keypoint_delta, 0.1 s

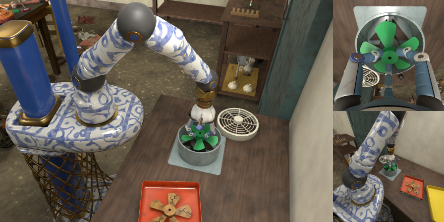R 137 775 746, 1 100 0, -70 1 71, 34, tips 0 -22 146, 24 14 146, -22 13 147. Base. Camera 879, 0 66 75, 100 0 0

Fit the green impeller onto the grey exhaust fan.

R500513500489501511511500489t500509496i488494495m512493495 B500500500
